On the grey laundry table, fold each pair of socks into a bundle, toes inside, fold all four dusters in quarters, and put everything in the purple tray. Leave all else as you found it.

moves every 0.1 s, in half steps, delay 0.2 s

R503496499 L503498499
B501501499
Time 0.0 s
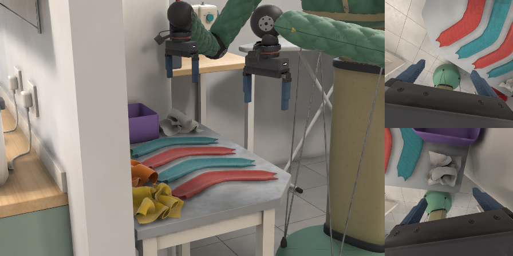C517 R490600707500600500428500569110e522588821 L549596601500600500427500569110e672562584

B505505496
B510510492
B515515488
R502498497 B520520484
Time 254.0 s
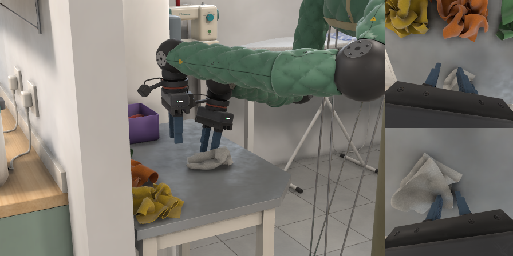C517 R510638625482597485436500576032e595614732 L490615588500600500472500596039e585552506

hold
hold
hold
hold
hold
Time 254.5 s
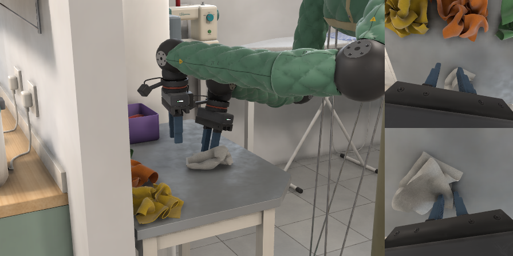C517 R511639625482597485436500576024e595614732 L490615588500600500472500596039e585552506

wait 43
R500498502500500502490
R500498502500500502490
R502498502500500500490
hold
R502496502500500500493
R500496502500500500493
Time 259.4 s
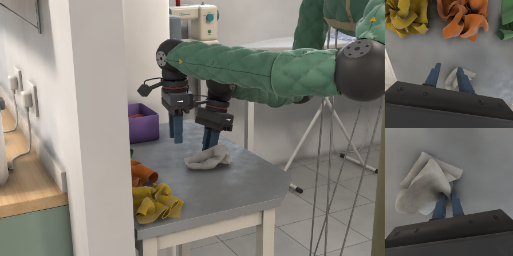C517 R510639625481597485436500576015e595614732 L490615588500600500472500596039e585552506

R500498502
R502498502500500500503
R502498502500500500495
hold
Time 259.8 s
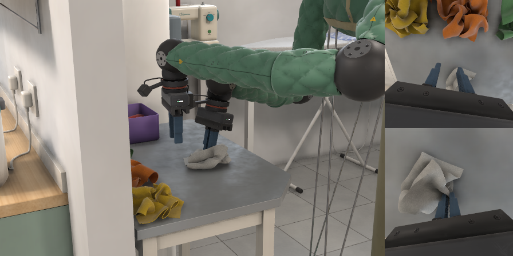C517 R510639625481597485436500576006e595614732 L490615588500600500472500596039e585552506

hold
hold
hold
hold
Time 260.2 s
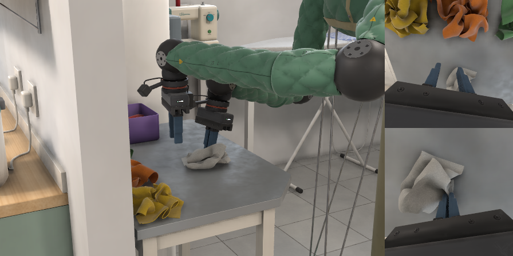C517 R510639625482597485436500576003e595614732 L490615588500600500472500596039e585552506

hold
hold
R500498504
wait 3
R506486506498504502500 L502500510498496502500
R510472512498506502500 L501502516498494504500
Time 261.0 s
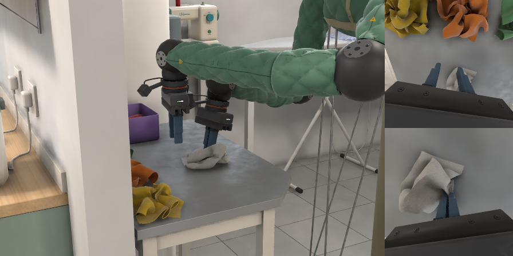C517 R510639625482597485436500576003e595614732 L490615588500600500472500596039e585552506

R513460516498508502500 L501502524498494504500e488506512
R513458518498510502500 L501502526498494504500
R517464519498510504500 L501504530498494504500
R519474521498510504500 L501506530500494504500
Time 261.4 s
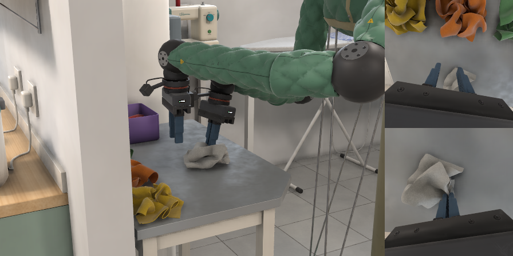C517 R512633627480597484439500579003e597614733 L489615592498600499468500595039e584553507

R527486527498510504500 L501506532500492504500
R535494533498510504500 L501506532498492504500
R549498538496510506500 L499506534498494504500
R555498542496510506500 L499504530498494504500
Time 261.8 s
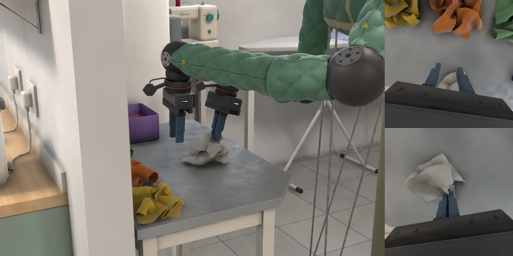C517 R517628632476596485445500584003e602614735 L489617598495600498463500593039e583556511

R557498544496508508500 L501504528498494504500
R553498544498510508500 L501504526498494504500
R545498536496510506500 L501502520498492504500
R533498527496508504500 L502502514500494504500
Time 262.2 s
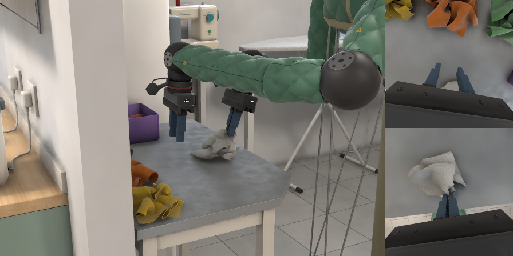C517 R528628641470594483451500587003e616613745 L489619604493600497459500591039e581559515

R520500515498506504500 L500500510500496504500
hold
hold
hold
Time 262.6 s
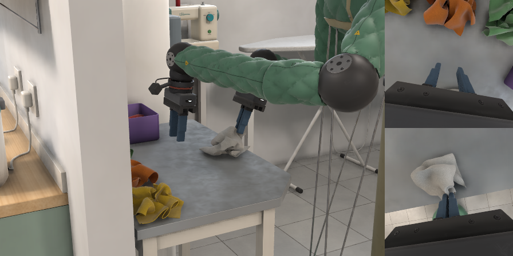C517 R534628645466593483456500590003e626611751 L489619607490599496455500590039e580561517

hold
hold
R496482496494500498500 L515494482500514500500
R488466490486500496500 L527492461500526500500e523472459
